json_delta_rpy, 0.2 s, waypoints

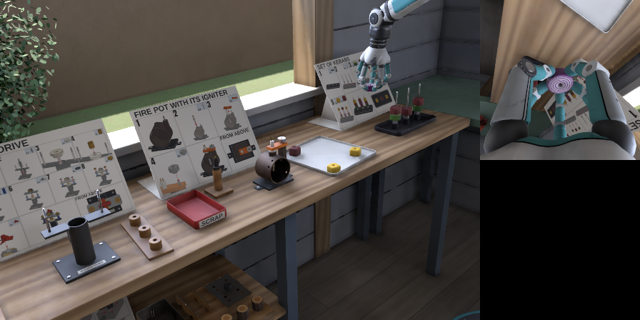R 665 -294 219, 13 -6 -99, 78 -61 14, 39, tips 0 -27 146, 26 -9 146, 16 23 146, -16 23 146, -27 -9 146. Base. Camera 47 1325 665, 57 -72 -40, -80 -59 -7

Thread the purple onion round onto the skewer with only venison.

{"arm": {"position": {"x": -36.5, "y": -101.8, "z": 10.0}, "rotation": {"roll": -0.2, "pitch": 0.6, "yaw": -5.0}, "grip": 0.16, "thumb": {"thumb_x": 0.0, "thumb_y": 10.2, "thumb_z": -4.2}, "index": {"index_x": -14.2, "index_y": 5.1, "index_z": -7.0}, "middle": {"middle_x": -9.6, "middle_y": -13.1, "middle_z": -7.0}, "ring": {"ring_x": 7.4, "ring_y": -10.8, "ring_z": -5.7}, "little": {"little_x": 14.4, "little_y": 4.9, "little_z": -6.0}}, "base": {"forward": -0.3, "left": -0.2, "turn_left": 0.0}}
